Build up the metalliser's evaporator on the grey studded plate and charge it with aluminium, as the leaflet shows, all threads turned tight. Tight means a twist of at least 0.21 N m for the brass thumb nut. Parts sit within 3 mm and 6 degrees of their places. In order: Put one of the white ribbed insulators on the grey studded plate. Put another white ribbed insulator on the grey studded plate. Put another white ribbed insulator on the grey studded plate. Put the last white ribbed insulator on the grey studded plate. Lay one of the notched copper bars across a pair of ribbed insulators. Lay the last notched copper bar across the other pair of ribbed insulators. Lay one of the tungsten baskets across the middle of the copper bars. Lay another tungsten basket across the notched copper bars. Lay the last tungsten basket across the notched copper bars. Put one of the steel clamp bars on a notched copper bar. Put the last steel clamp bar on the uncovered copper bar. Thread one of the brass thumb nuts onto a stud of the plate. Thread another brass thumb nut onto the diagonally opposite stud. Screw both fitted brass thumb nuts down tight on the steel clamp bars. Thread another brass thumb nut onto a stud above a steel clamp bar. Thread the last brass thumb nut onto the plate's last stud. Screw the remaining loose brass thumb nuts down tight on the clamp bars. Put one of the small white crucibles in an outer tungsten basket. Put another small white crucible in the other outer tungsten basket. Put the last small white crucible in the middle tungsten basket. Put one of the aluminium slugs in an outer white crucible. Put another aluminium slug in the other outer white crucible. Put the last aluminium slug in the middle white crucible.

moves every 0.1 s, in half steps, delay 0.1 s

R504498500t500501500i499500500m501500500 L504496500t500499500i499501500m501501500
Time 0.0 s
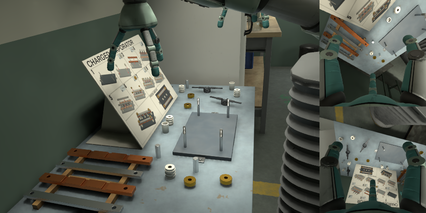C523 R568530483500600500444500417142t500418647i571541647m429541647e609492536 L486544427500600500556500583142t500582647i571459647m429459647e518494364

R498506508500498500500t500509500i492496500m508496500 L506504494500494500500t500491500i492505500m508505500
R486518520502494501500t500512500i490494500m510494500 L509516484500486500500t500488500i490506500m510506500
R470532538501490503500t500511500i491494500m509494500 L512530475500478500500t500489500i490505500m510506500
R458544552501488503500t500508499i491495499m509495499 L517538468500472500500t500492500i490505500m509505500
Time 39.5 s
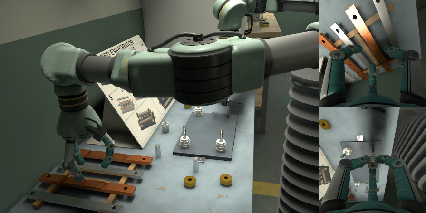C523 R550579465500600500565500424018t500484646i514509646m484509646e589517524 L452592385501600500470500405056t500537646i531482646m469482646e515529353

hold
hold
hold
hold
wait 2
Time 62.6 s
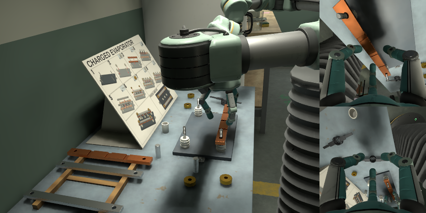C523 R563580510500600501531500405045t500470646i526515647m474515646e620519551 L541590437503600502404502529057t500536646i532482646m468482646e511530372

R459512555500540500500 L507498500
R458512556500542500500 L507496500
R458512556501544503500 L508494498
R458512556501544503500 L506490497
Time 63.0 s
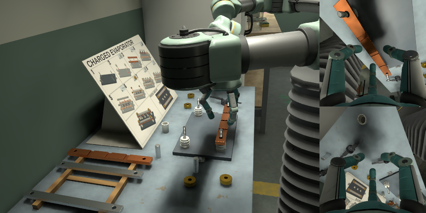C523 R556582520501600500507500400045t500470646i526515647m474515646e619521551 L542590437503600502404502529057t500536646i532482646m468482646e511530372

R458512556501542503500 L504486498
R459516555500542500500 L498476496500498500500
R460522553500540500500 L488470493500492500500
R468532542502530501500 L468468483500480500500
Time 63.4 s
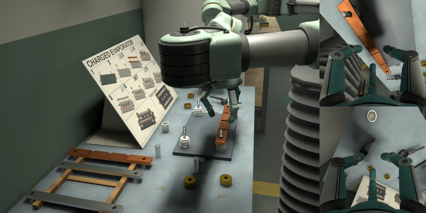C523 R548585530500600500480500402045t500470646i526515647m474515646e616524550 L542587437503600502404502528057t500536646i532482646m468482646e511529372

R477538531502518501500 L448476474498468499500
R489536514502508501500 L433484468497460501500
R496528507 L426492464497456501500
L425496463497454501500
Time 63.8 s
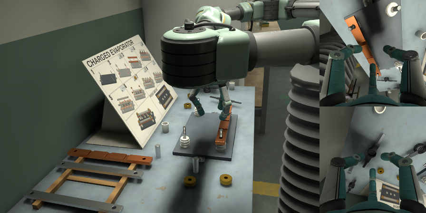C523 R544592535500600500469500405045t500470646i526515647m474515646e613528548 L532584433503600502400503509057t500536646i532482646m468482646e512527365

R503506499 L425498463497454501500
L425498463499454502500
L424498464499454502500
L424496464499454502500
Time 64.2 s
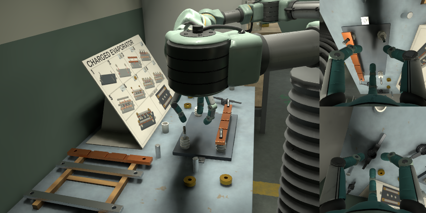C523 R544593535500600500469500405045t500470646i526515647m474515646e613530548 L518584426502600502402503481057t500536646i532482646m468482646e514527356

L425496465497456501500
L426496464497456501500
L426498464499454502500
L426498464499454502500
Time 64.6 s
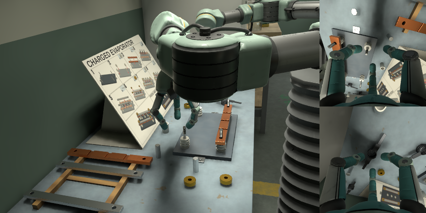C523 R544593535500600500469500405045t500470646i526515647m474515646e613530548 L504584420502600501411502455057t500536646i532482646m468482646e516527350

L425498465499454502500
L423496469499456502500
L420496474499454502500
L420496483499456502500
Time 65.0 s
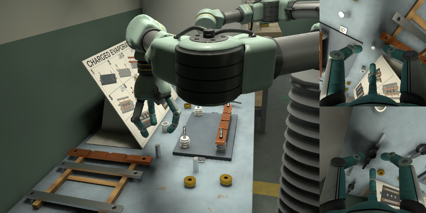C523 R544593535500600500469500405045t500470646i526515647m474515646e613530548 L490584413501600501427502432057t500536646i532482646m468482646e517527348

L419496492499454502500
L418496501499456502500
L420498506499454502500
L421506512498456503500
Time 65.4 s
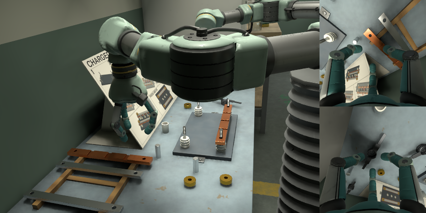C523 R543593535500600500469500405045t500470646i526515647m474515646e613530548 L475584412501600501449501414057t500536646i532482646m468482646e516527352

L426516512498458503500
L445532511499472502500
L464542506
L485540503
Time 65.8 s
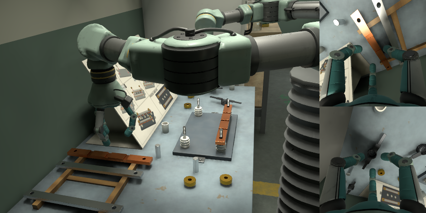C523 R543593535500600500469500405045t500470646i526515647m474515646e613530548 L462588414501600500470500405057t500536646i532482646m468482646e513529363

L497530501
L503514499
hold
hold
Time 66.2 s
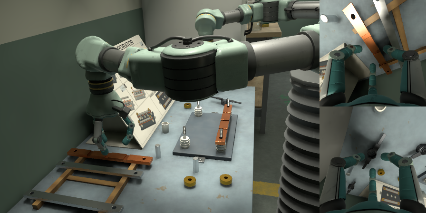C523 R544593535500600500469500405045t500470646i526515647m474515646e613530548 L461593414500600500470500405057t500536646i532482646m468482646e512532365

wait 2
L504512500
L504526500499500502500
L504536500
L503536502
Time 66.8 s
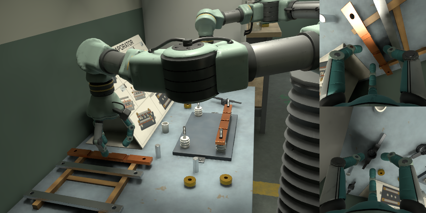C523 R544593535500600500469500405045t500470646i526515647m474515646e613530548 L461596414500600500470500405057t500536646i532482646m468482646e512533365

L503528502
L504522500
L504510500
hold
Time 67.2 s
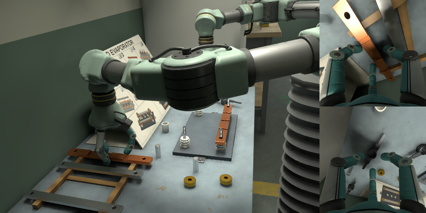C523 R543593535500600500469500405045t500470646i526515647m474515646e613530548 L461602414500600500470500405057t500536646i532482646m468482646e513537365

hold
hold
Lt500491500i496502500m504502500
Lt500491503
Lt500490503
